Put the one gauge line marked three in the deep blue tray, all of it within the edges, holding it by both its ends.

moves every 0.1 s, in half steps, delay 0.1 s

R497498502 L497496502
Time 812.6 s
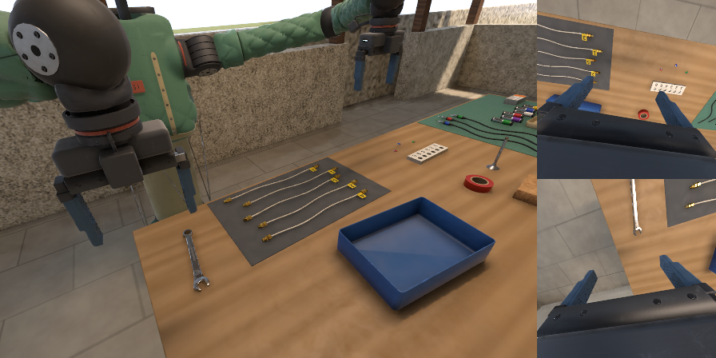C532 R459555313500600500587500548110e337514345 L573543434500600500587500548110e563507560

R498500518500508500500 L488502501500506500500
R503506544500520500496 L474510498500518500496
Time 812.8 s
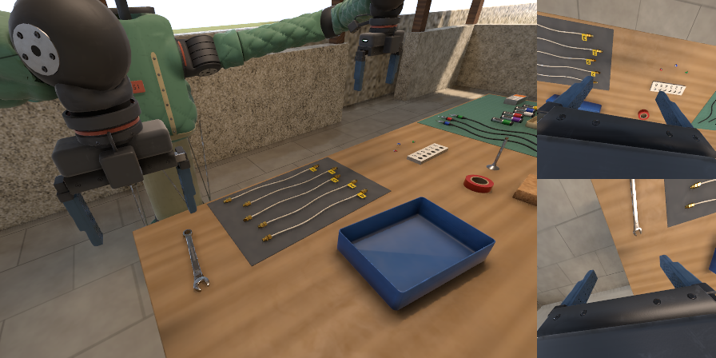C532 R460555316500600500589500545106e336514345 L572544434500600500589500546106e563507560

R504512564500530500500 L463516496500526500500
R507516575500536500490 L458520494500530500490
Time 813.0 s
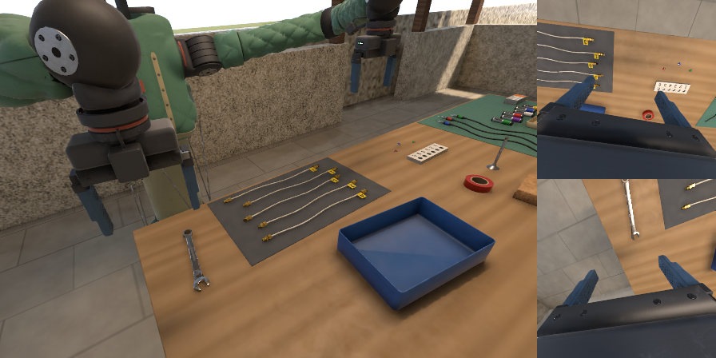C532 R460557321500600500593500537106e336515345 L569546434500600500592500538106e563508559

R507518579500536500500 L458522494500532500500
R506518578502536499490 L458524494500532500490
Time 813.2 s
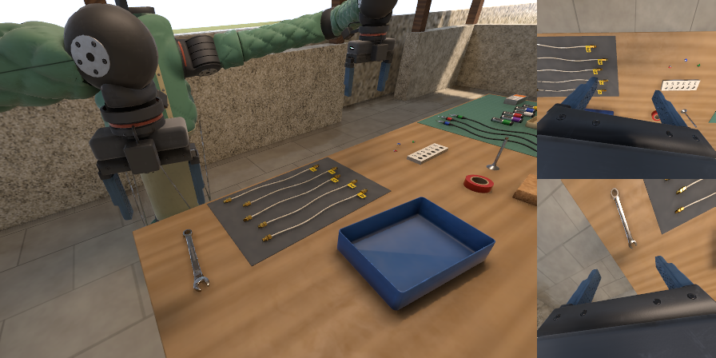C532 R461559329499600500597501524096e336515345 L565549433500600500596500527096e563509559

R506518578502538499500 L458526494500534500500
R505518573500536500488 L461526495500532500488
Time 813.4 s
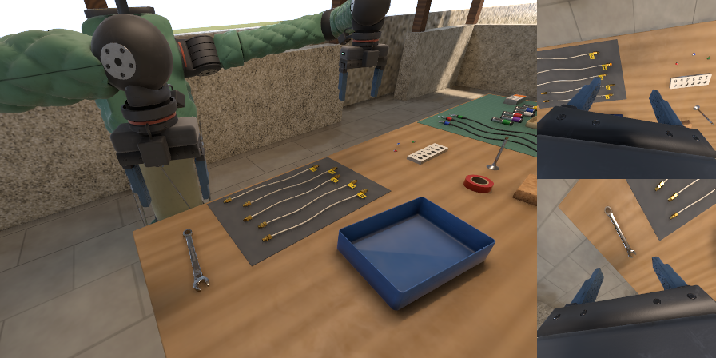C532 R462561337500600500600500510086e336516345 L560552432500600500599500515086e564510558

R508520577500536500500 L461528495500534500500e503500479
R507522572502536499489 L461528495500534500489e502496482
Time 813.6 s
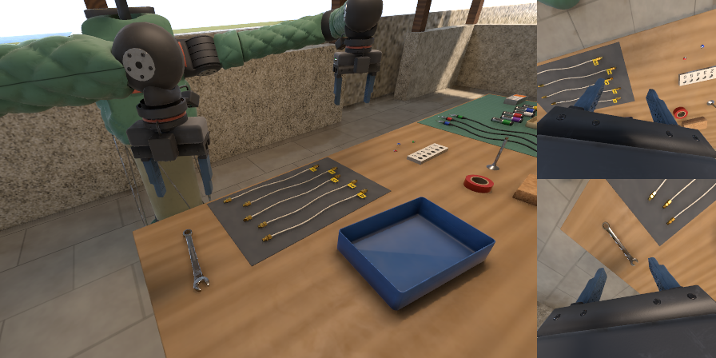C532 R463564346500600499600500496074e337517345 L557555432500600500600500503074e564510558

R506524570502538499500 L461528495500534500500
R505526569500538500488 L462532497498536501488
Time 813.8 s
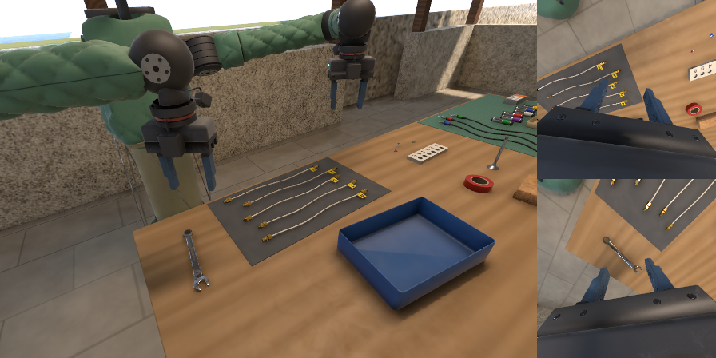C532 R464567355500600500598500479053e338518345 L552560431500600500599500487054e564510557

R505526569500536500500e523508502 L463534495498536501500
R505526566500536500487 L465536497500536500487
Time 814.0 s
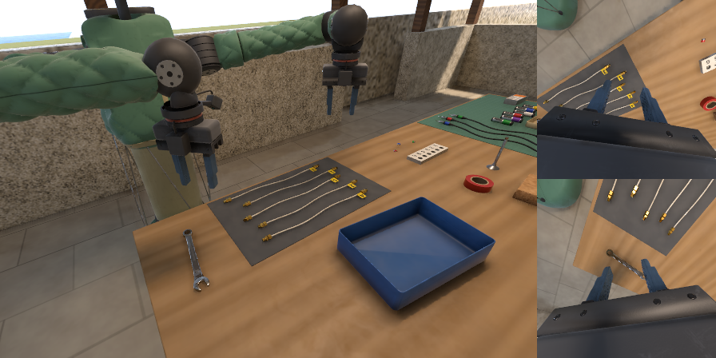C532 R465570362500600500594500466041e339518345 L548564430500600500596500473041e564511557

R505524562500536500500 L466536496500536500500
R504528560502536499492 L468538495500536500492
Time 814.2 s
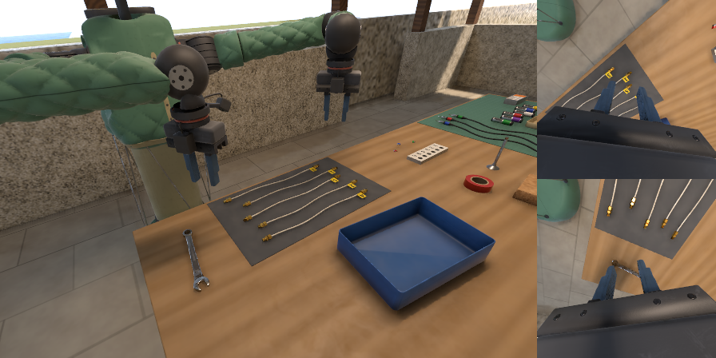C532 R466573367500600499590500457038e341519345 L546567430500600500593500464038e564512555

R503530555502536499500 L471540496500536500500
R503530551500534500500 L472538497500536500500
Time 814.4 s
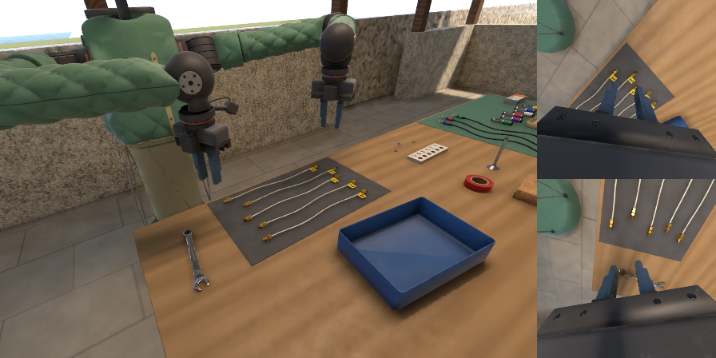C532 R467577374500600500582500442030e343521345 L542573429500600500586500449030e565513554

R503530548500534500500 L473540499500538500500e503504479
R504532545500532500500 L474542498500538500500
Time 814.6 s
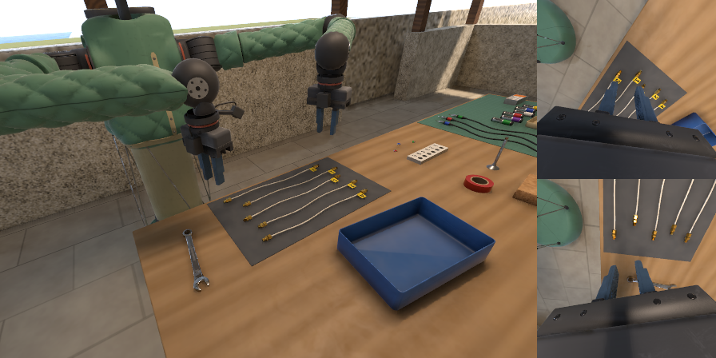C532 R467581379500600500574500432030e345522345 L539578429500600500577500437030e565514553

R502532539500532500500 L477542498500536500500
R502532535500530500500 L480544499498536501500
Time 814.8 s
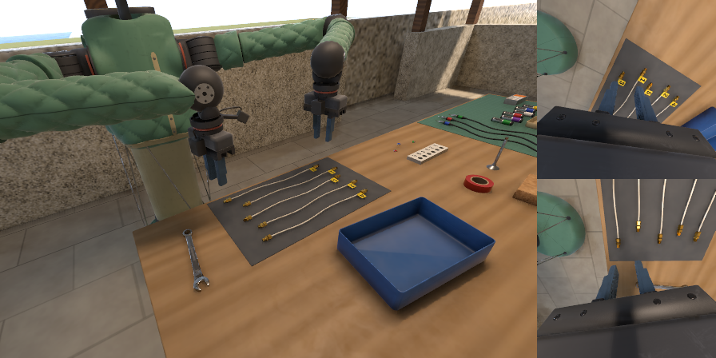C532 R468583382499600500567500426030e347524345 L538581429500600501571500429030e565515552

R500532529502528499500 L483542499497536499500
R501528523500526500500 L487538499499532498500
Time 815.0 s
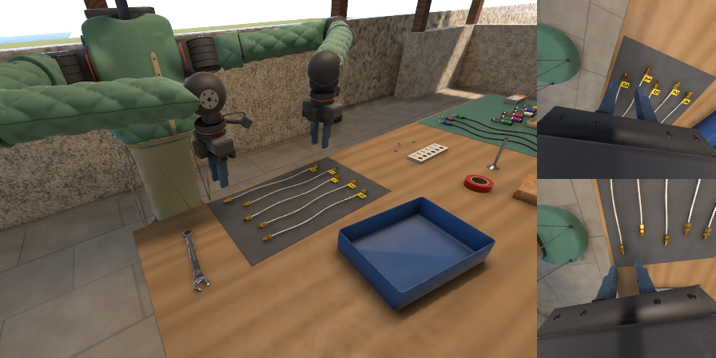C532 R468588386500600500557500418030e348526346 L536587429500600500558500419030e565516551

R500518514499518498500 L490526499500522500500
R499506506
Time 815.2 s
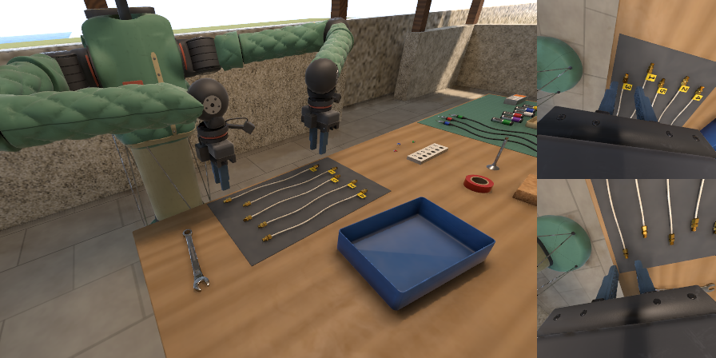C532 R469590387500600500553500415030e349527346 L535590428500600500553500415030e566517550

L496498501500502500500
R497496502
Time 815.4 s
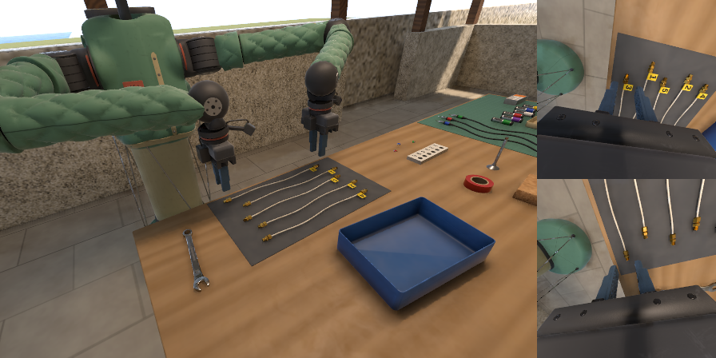C532 R468590387500600500553500415030e349527346 L535590428500600500552500415030e566518550

hold
hold
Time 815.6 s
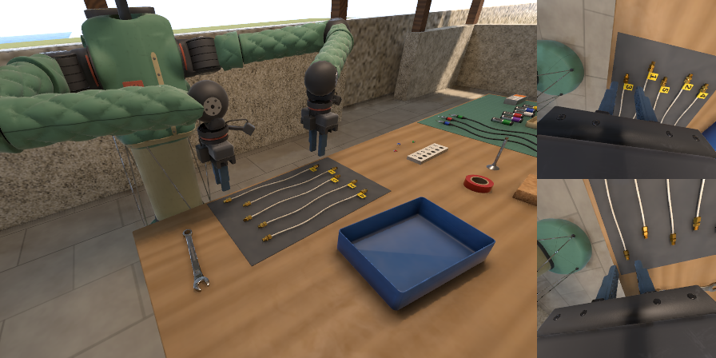C532 R468590387500600500553500415030e349527346 L535590428500600500552500415030e566517550

hold
R496494501 L497494502
hold
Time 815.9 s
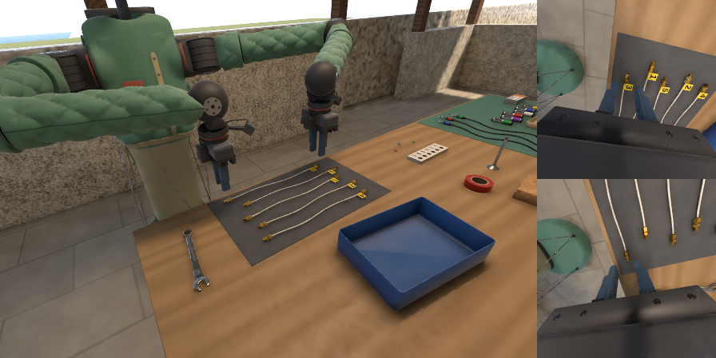C532 R468590387500600500553500415030e349527346 L535590429500600500552500415030e566517550

hold
hold
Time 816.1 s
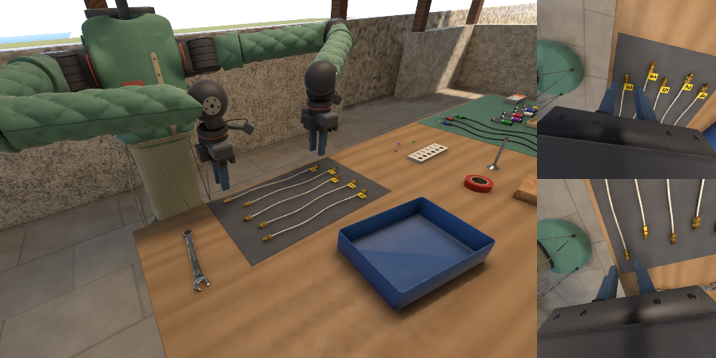C532 R468590387500600500553500415030e349527346 L535590429500600500552500415030e566517550

R500522500 L497520499
R500544500 L497542499e502504482
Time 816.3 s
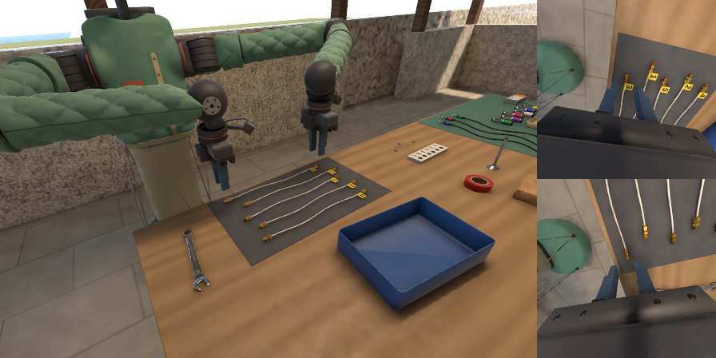C532 R468591387500600500553500415030e349528346 L535591429500600500552500415030e566518550

R500552500 L500550500e502506482
R497544499 L500540500
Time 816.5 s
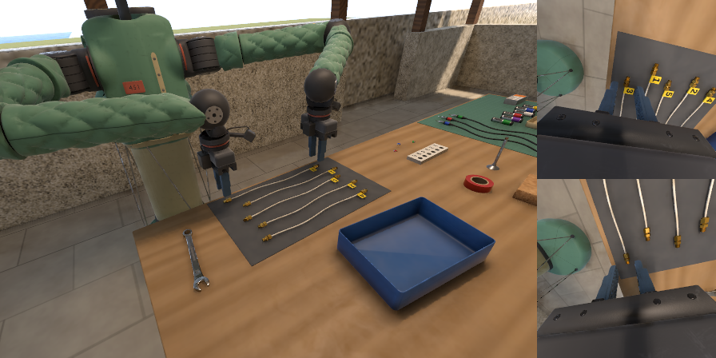C532 R469597387500600500553500415030e349531346 L535597428500600500552500415030e566518549

R497532502 L497530502
R498518501 L497518502
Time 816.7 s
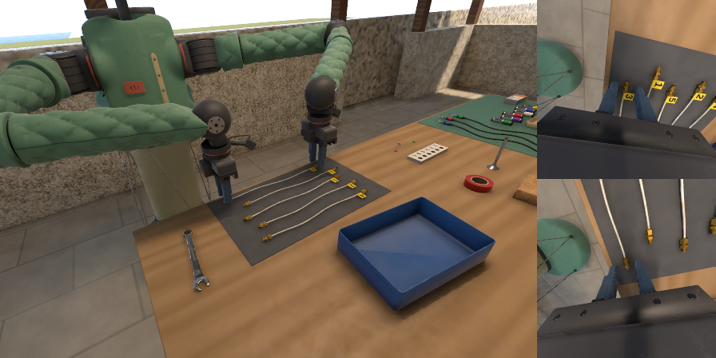C532 R469602387500600500553500415030e350534346 L535602428500600500552500415030e566519549

R498508501 L497508502
hold
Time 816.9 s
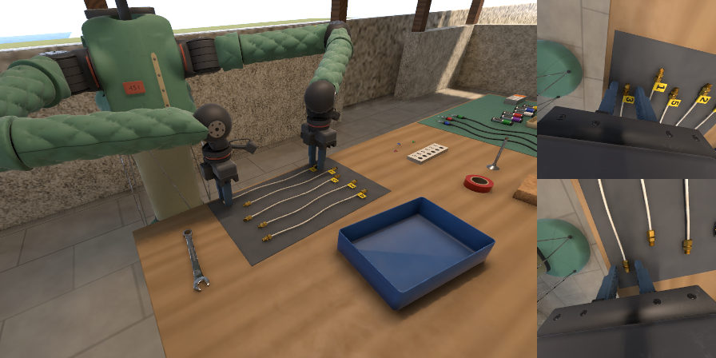C532 R469603387500600500553500415030e350534346 L535603429500600500552500415030e566520548

L497498499
R497496499500500500470 L497496499500500500470
hold
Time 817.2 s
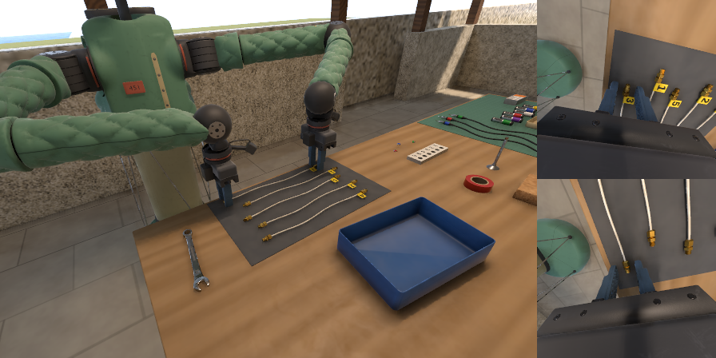C532 R468603387500600500553500415030e350534346 L535603429500600500552500415030e566520548

L498496501
R497498502
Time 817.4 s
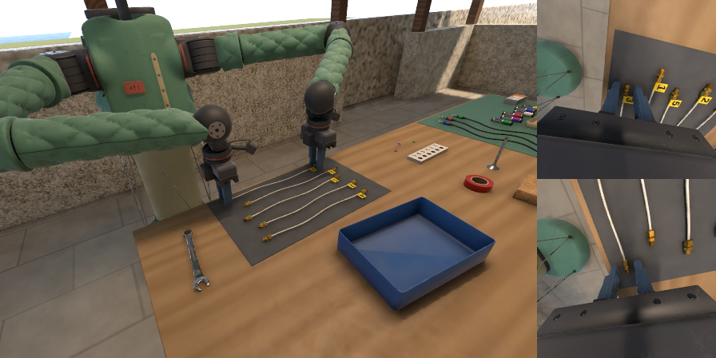C532 R469603387500600500553500415010e350534346 L535602428500600500552500415011e566520548

hold
hold
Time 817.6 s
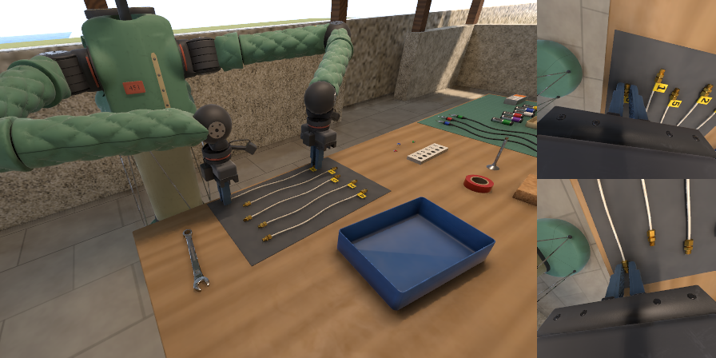C532 R468603387500600500553500415010e350534346 L535603429500600500552500415010e566520548

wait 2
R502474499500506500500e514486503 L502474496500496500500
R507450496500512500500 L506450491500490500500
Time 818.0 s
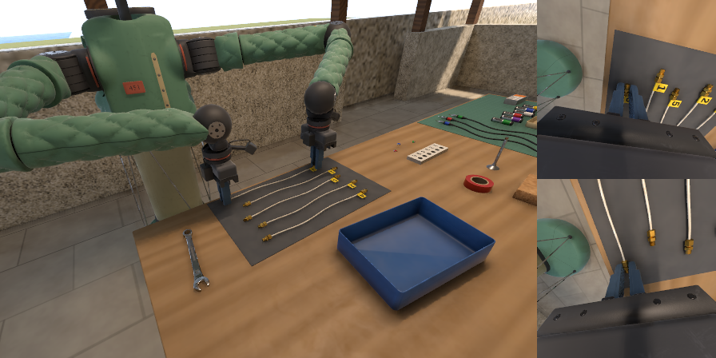C532 R468603387500600500552500415010e350533346 L535602429500600500553500415010e566519548

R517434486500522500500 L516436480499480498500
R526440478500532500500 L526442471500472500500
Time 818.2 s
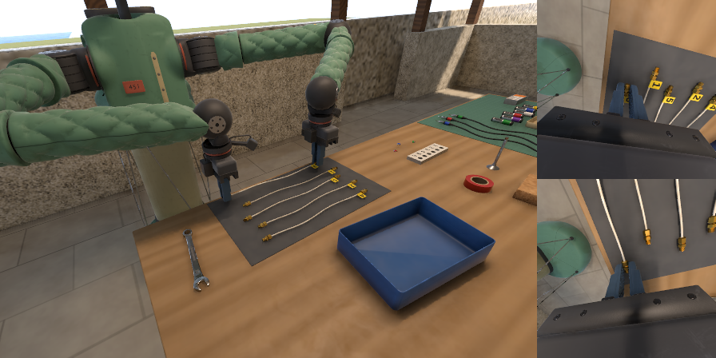C532 R470595386500600500545500411011e351529346 L537595426500600500559500419010e566517548

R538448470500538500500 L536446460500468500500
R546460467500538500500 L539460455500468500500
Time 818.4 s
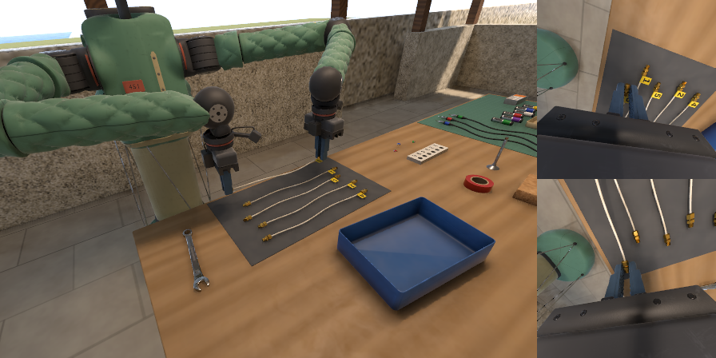C532 R473590383500600500535500406011e354527347 L540590423499600500566500425010e566516545

R552470463500538500500 L543470450501468497500
R556478461499538498500 L546478446501468497500e499486441
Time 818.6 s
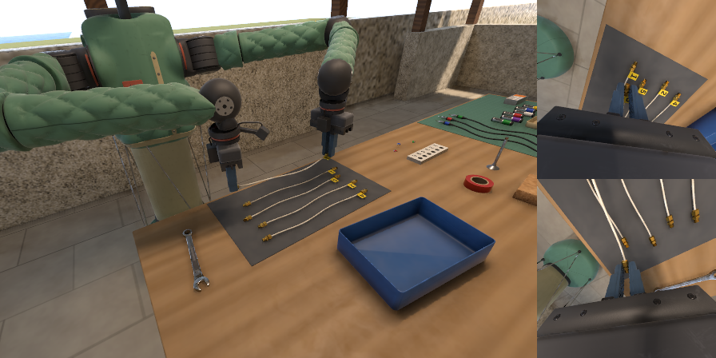C532 R480586378499600500518501402010e358525348 L546586416500600500577500436010e566515541

R559488458499538498500 L546486443500468500500e497486435
R562492456499538498500 L548490439500468500500
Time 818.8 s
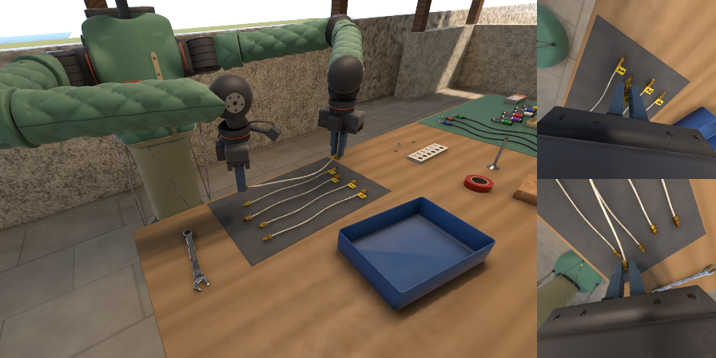C532 R487585374500600500504500400010e363525349 L551585410500600500584500445010e566513535

R568494455499540498500 L549492434499466498500
R571496455497538499500 L549496434499466498500
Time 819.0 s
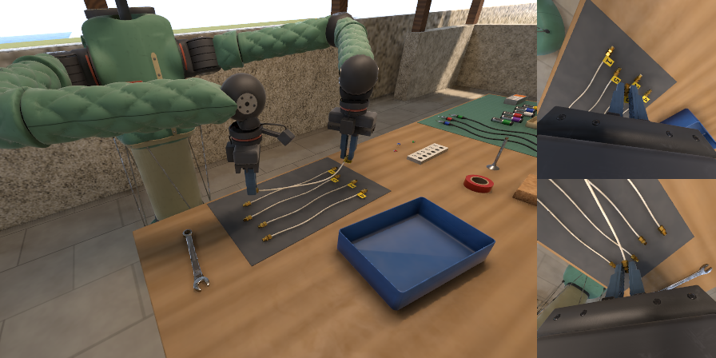C532 R494585369500600501489500401010e369525351 L557585403500600501590501456010e565512529

R573496454497538499500 L548496435499468498500e492500423
R574496453499538498500 L548496435499468498500e489496418
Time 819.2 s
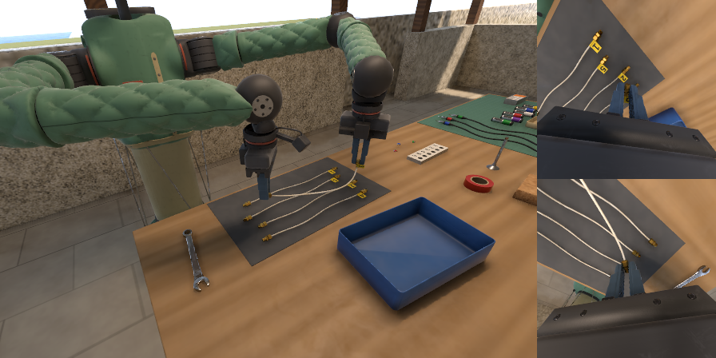C532 R501584365499600500479500402010e376525354 L561585398499600501594501465010e565512522

R576496455499538498500 L546494431499468498500e487502415
R577498456499538498500 L543494431499468498500e485506412
